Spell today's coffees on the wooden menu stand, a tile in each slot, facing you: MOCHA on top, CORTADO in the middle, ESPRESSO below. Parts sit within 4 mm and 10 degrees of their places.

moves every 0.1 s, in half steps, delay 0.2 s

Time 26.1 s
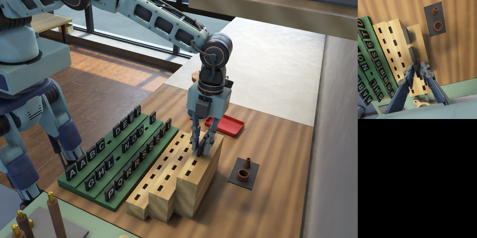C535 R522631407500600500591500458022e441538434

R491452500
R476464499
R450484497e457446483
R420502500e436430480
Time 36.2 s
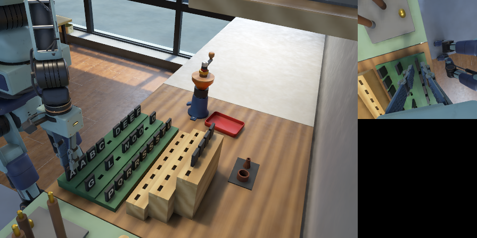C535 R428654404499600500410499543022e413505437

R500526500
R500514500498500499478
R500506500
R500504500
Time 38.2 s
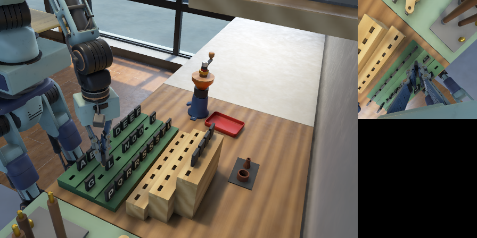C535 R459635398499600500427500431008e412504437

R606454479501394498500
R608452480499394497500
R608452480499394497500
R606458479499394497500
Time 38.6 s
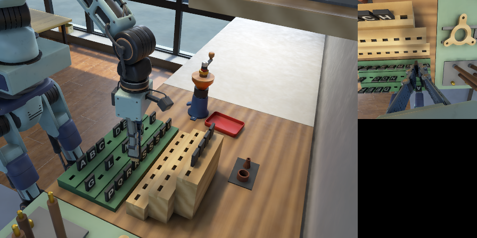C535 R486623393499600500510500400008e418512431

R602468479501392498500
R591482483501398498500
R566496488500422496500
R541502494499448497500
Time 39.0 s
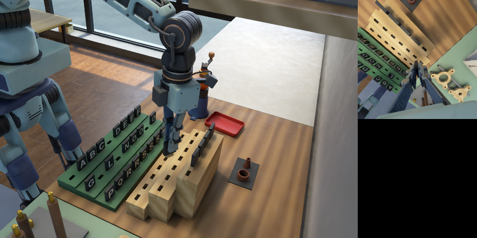C535 R505615389499600501571501430008e430530426

R520504496499472497500
R509506500
hold
R500502500
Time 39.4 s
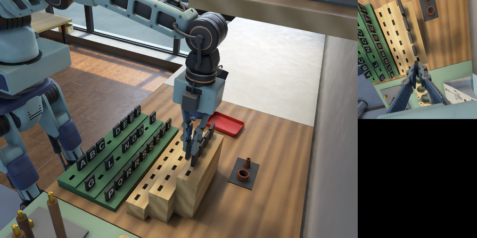C535 R512616387500600500591500458008e434537426

hold
hold
R500516500
R500534500
R500550500
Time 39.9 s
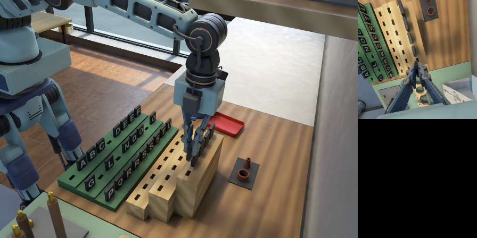C535 R512616387500600500591500458008e434537425

R500552500
R500544500
R500534500
R500524500
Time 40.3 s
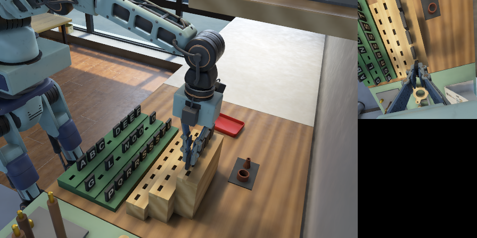C535 R512627387500600501591500458008e435540424

R500518500
hold
hold
R500504500500500500514
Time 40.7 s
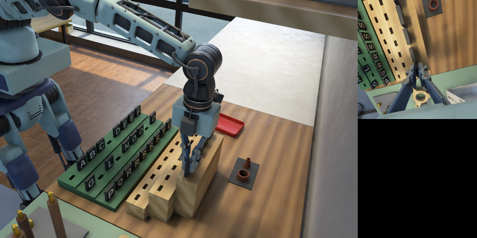C535 R512631387500600500590500457008e435542424

hold
hold
hold
R500500500
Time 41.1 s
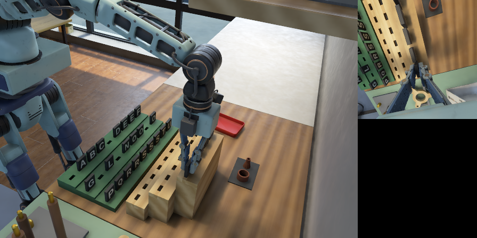C535 R512632387500600500590500457022e435542424

hold
R500494500
R500484500
R500470500
R500456500
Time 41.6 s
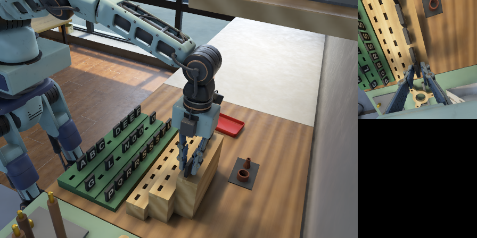C535 R512631387500600500590500457022e435541424

R493452505
R480464513
R461482525
R436500544
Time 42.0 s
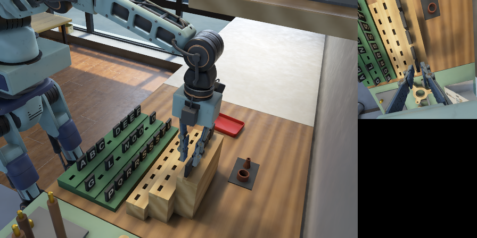C535 R511622388501600500591499457022e432535425

R413516562e433412505
R401530569
R396540569
R395544573
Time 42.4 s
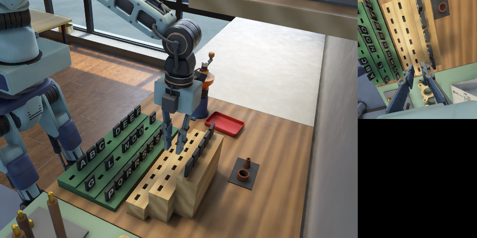C535 R497623398501600500590499457022e419516427

R395544573
R395544573
R396544571
R395544573
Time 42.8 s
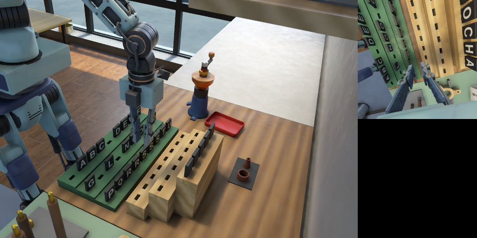C535 R475633414502600499591498458022e409504433

R398544570501502503500
R408542564
R426542550
R449540535
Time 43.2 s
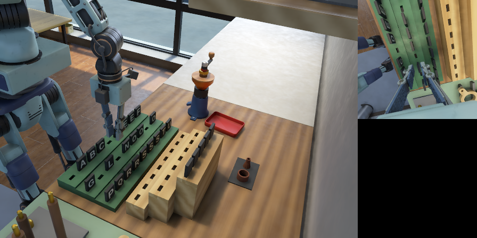C535 R453642430501600500590499457022e405498440

R472534520
R490524506
R499514502
hold
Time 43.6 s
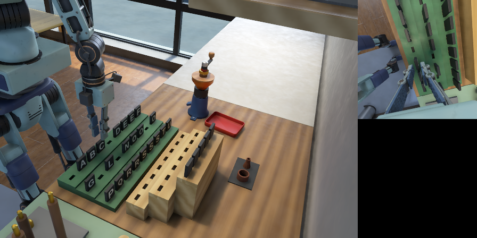C535 R443650436501600500590499457022e409500441

hold
hold
R501514498
R501526498500498500500
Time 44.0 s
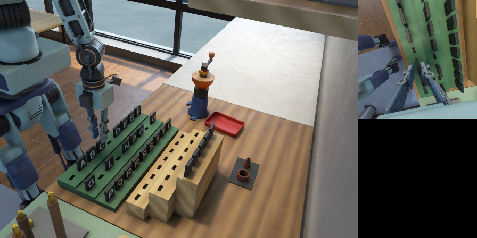C535 R443652436501600500590500457022e410500440

R500534500
R500534500
R500526500
R500514500500500500478
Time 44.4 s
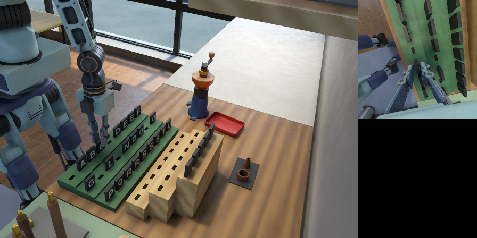C535 R443658436500600500591500458022e416505439

R500506500
R500504500
hold
hold
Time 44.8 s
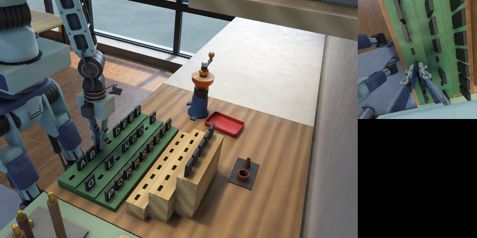C535 R443660436500600500591500458008e418506439

R500488500
R502472501500502500500
R513446502500518500500
R528424503500540500500
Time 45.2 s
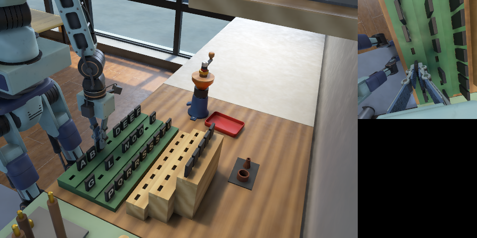C535 R444656436500600500590500456008e415504439

R551412505499568502500
R574410508499592502500
R591412510500602500500
R598418509500606500500
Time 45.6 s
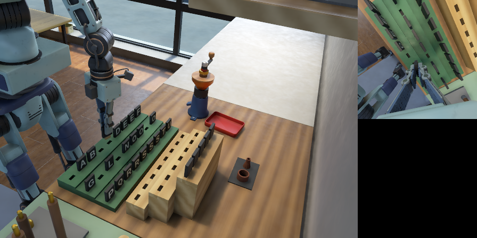C535 R456637437500600499552499415008e408496448

R602438510500608500500
R602462510500608500500
R602484510500608500500
R600496510498606499500
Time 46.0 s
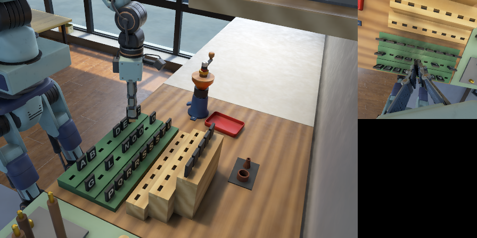C535 R475625439499600500484500401008e414496457

R601502508498608499500
R600502510499608497500
R598502509499608497500
R598500509498608499500e562556524
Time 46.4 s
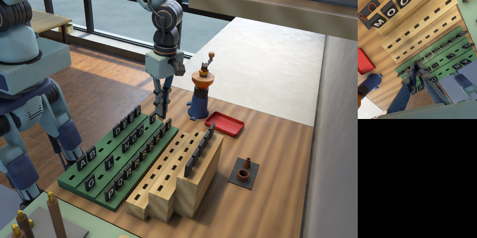C535 R500625441499600500412500452008e429505462

R594500509498606499500
R583502508498602499500
R560506505498580499500
R537512503499552497500
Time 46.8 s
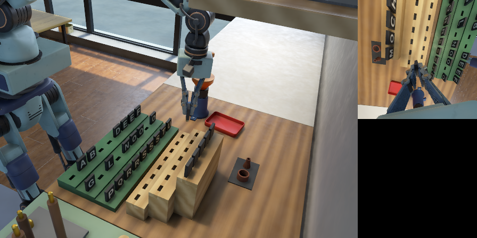C535 R517625443499600500402499519008e442518467

R518512500499526497500
R504512500
hold
hold
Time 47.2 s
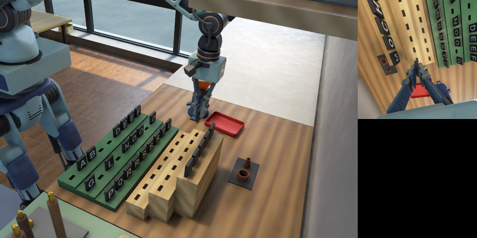C535 R522627443499600500409500542008e446523469

hold
R500500500
R500504500500502500500
R500516500
R500532500
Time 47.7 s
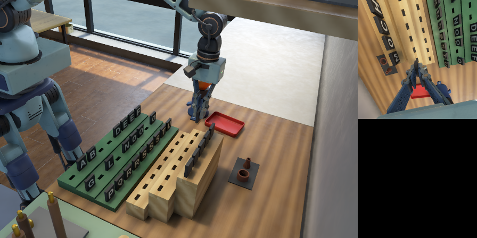C535 R522628443500600500409500542008e446523469

R500548500
R500554500
R500544500
R500534500
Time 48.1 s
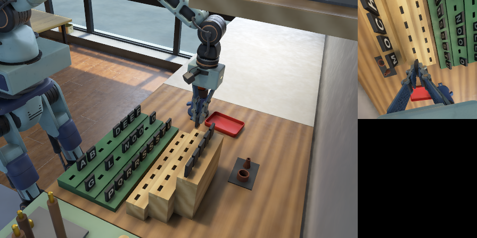C535 R522636443499600500410500543008e448528468

R500524500
R500518500
R500508500
hold
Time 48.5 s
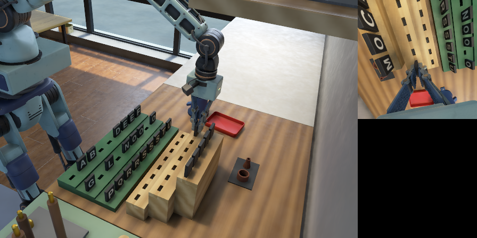C535 R522643443500600500410500543008e450530468

hold
R500504500500500500514
hold
hold
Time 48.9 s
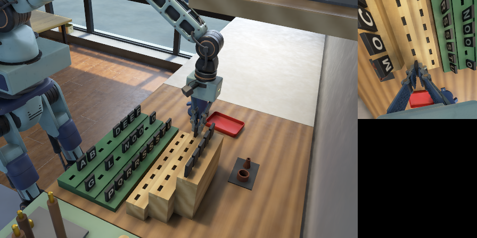C535 R522643443500600500410500543008e450530468

hold
R500494500
R500484500
R499470502
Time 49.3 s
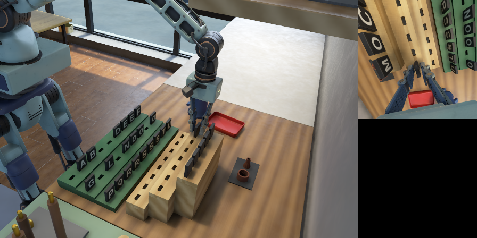C535 R522643443500600500410500543022e450530468

R496454504
R487454513
R471464528
R452482548
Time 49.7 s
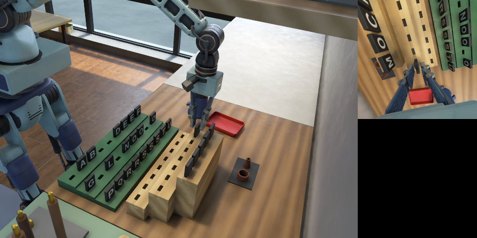C535 R522636444500600499410500543022e447525470

R438500563
R429516572
R425528574
R424534576
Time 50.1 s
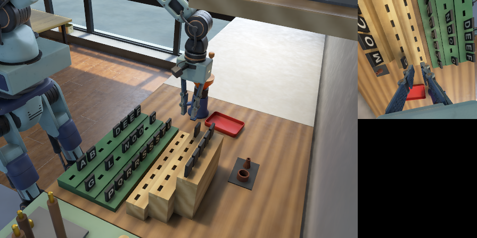C535 R511633455500600499410501543022e439513477

R422538575
R427538571
R431540566
R446538556
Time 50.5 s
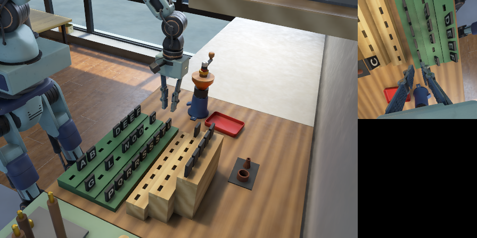C535 R494641472500600499410501543022e434508485

R463538538
R479532519
R493522505
R499512502
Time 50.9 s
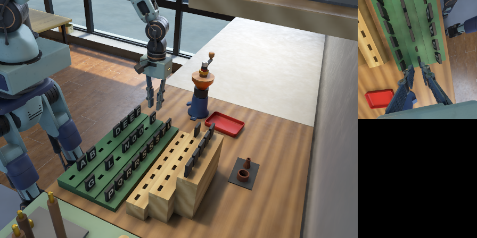C535 R484650483500600500410500543022e434508490

hold
hold
hold
R498514499
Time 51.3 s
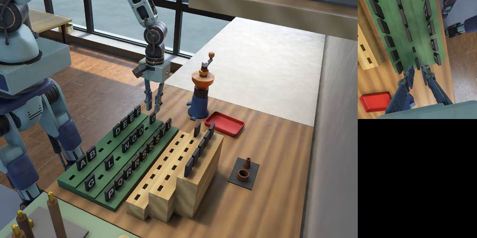C535 R484652483500600500410500543022e435509490

R498530499
R498540499
R500540500
R498528499
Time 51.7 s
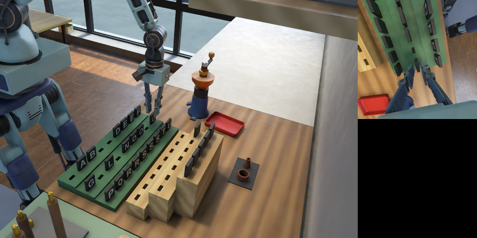C535 R483657483500600500410500543022e438513489

R500516500500500500478
R500508500
hold
R500502500
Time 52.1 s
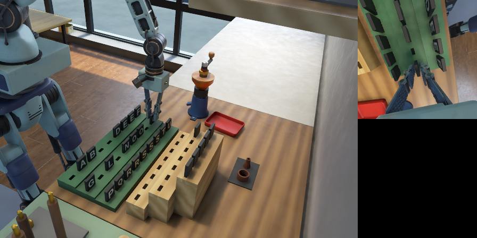C535 R483662483500600500410500543009e440516489

hold
hold
R500488500
R501472498500496500500
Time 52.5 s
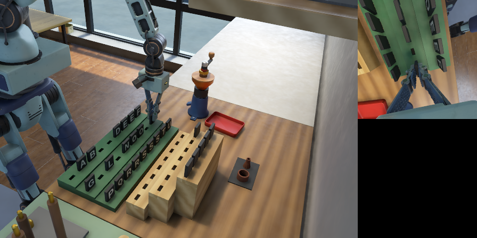C535 R483662483500600500410500543008e440516489

R506444492500482500500
R512424484500462500500
R522412469502432501500
R534410454502408501500e466462434
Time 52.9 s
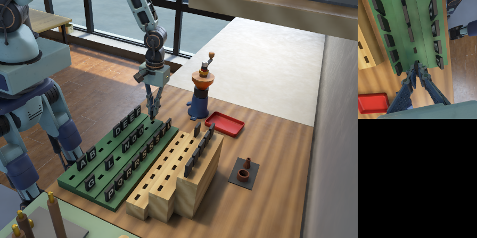C535 R485651481500600500404500529008e435509487

R542410443502396501500
R544418439500392500500
R544440439500392500500
R545462440500394500500
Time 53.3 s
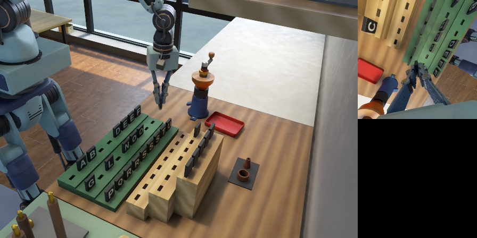C535 R492631469500600500410500456008e428502473

R546482438500392500500
R545496437501392498500
R544502439503392499500
R545502440501392498500
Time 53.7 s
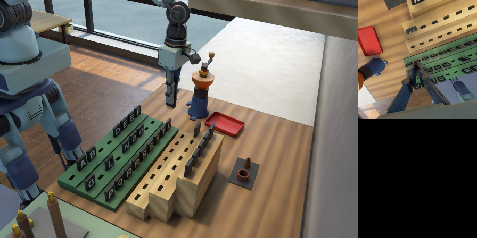C535 R502626456500600500469500405008e430506461

R545502440501392498500
R544500439501392498500
R542500443501394498500
R537502449499398497500
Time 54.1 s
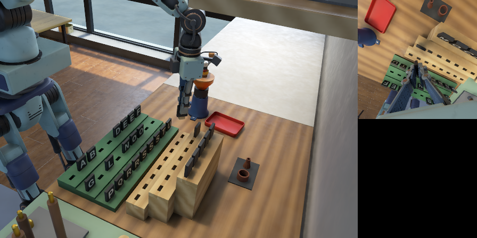C535 R511626442500600501548501412008e434516448

R527504464499420497500
R516504477498446499500
R508506488500472500500
hold
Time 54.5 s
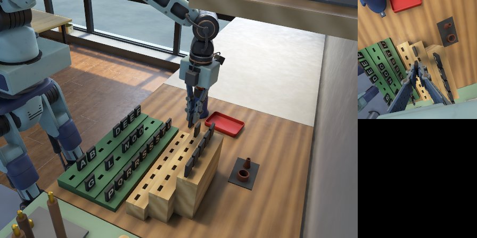C535 R518627433500600500590500457008e436524441

R499504502
R501500503
hold
R500500500
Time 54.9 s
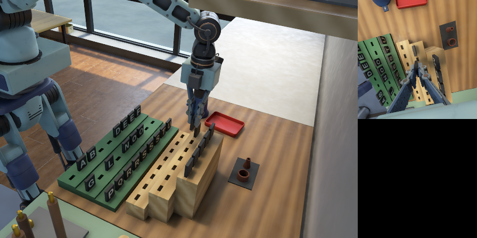C535 R518628433500600500591500458008e437525440

R500504500
R500516500
R500532500
R502548501
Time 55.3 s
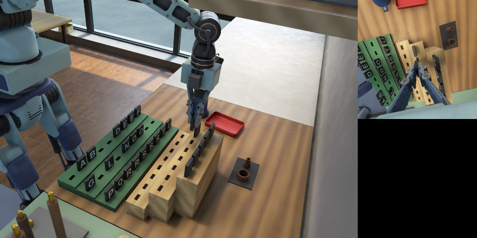C535 R518629433500600500591500458008e437525440

R502554501
R500546500
R500534500
R500522500
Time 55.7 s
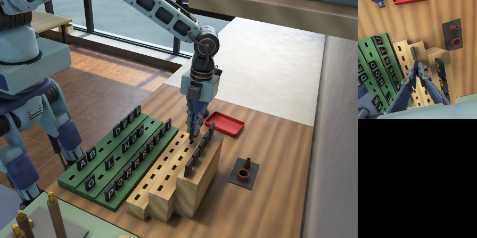C535 R518640433500600500591501458008e440530439

R500516500
R500510500
hold
R500506500500500500500
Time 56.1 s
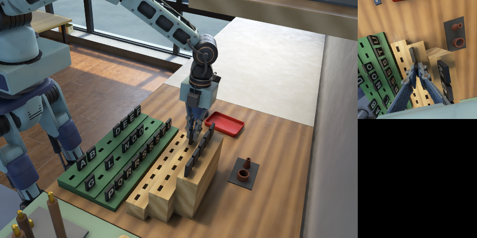C535 R518643433500600500591500458008e441532439

hold
R500506500500500500514
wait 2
R500500500
R500496500
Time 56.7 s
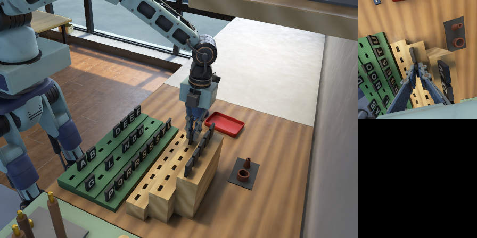C535 R518644433500600500591500458019e441532439

R500488500
R500478500
R496462498
R490452497
